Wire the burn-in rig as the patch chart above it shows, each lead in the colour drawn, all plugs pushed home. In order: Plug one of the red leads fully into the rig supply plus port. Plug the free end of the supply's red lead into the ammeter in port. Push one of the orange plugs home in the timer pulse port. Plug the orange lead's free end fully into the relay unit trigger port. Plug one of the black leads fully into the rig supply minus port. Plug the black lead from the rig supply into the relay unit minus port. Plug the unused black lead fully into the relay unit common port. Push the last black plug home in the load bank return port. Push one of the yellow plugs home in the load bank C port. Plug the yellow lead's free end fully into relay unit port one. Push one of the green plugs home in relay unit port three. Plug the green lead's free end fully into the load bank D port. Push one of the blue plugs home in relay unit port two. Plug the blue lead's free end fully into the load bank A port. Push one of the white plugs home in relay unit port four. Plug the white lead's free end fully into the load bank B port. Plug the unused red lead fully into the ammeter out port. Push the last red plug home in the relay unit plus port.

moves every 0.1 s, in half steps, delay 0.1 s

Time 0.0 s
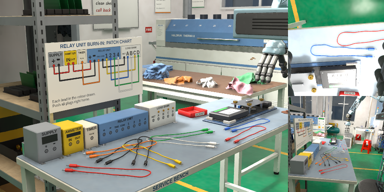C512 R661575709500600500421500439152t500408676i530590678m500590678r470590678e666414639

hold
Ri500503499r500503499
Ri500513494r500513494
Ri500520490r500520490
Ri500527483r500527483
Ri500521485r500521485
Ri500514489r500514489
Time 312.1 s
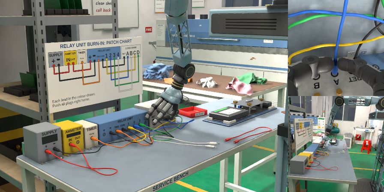C512 R527630715465594504431477431004t500484659i530602674m500512662r470595676e538468652

R500500500502488501500t500498500
R502500501501484503500m500502500
R502500501503484503500t500497500i500508495m500504500r500510495
R502500501501488503500t500494500i500514491m500507499r500517491
Rt500496500i500516489m500505499r500517490
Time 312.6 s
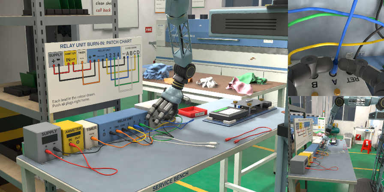C512 R527630715463593502439477424008t500482659i530602673m500514662r470597675e539469653

R500498500t500498499i500514490m500503499r500516489
Ri500511491r500514490
Rr500510492
Rr500506495
R498502499500498500500i500502498
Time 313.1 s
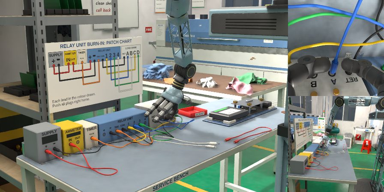C512 R527630715463593501441477423016t500479658i530623659m500519660r470622659e540469653

R496504498502496501500
R496506498502494501500
R496510498502492501500
R496510498
hold
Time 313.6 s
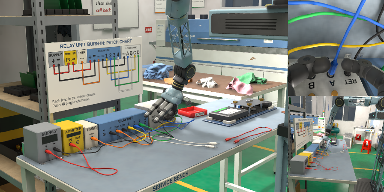C512 R526631715462593500444477420016t500479658i530624657m500519660r470625657e540470653

hold
Rt500502500m500497499
Rt500505500m500495499
Rm500495500
Rt500504500m500495500
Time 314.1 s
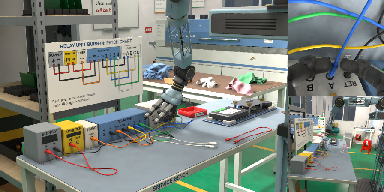C512 R525632714462593500445477420011t500482658i530625657m500516660r470625657e540471653

Rt500504500m500495500
Rt500502498i500499501m500495497r500499501
Rt500508495i500494505m500486491r500494505
Rt500515491i500493506m500476484r500493506
Rt500516490i500492506m500475483r500492506
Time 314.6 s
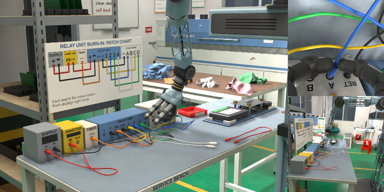C512 R525632714462593500445477420004t500484657i530621660m500512659r470621660e540471653

R500500500500498500500t500515491i500492506r500492506
Rt500515491i500492506m500476484r500492506
Ri500492505r500492505
R499500502i500492505r500492505
R498500504t500516491i500492505r500492505
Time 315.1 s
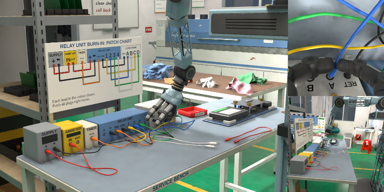C512 R526632715462593500445477420003t500485657i530609669m500511659r470609669e540471653

R497500507i500492505r500492505
R495498511i500492505r500492504
R493498512
R492496514i500496502m500475484r500496502
R489496515i500499500r500496502
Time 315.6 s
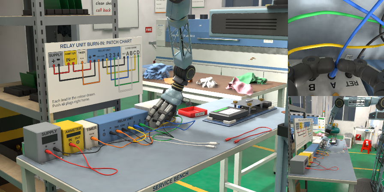C512 R526632715462593499445477419002t500486657i530598675m500511659r470598675e540472653

hold
Ri500499500
Ri500497501r500499500
hold
hold
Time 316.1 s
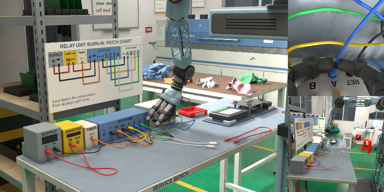C512 R525632716462593499446477419002t500486657i530596676m500511659r470594677e540472653

hold
hold
hold
hold
hold
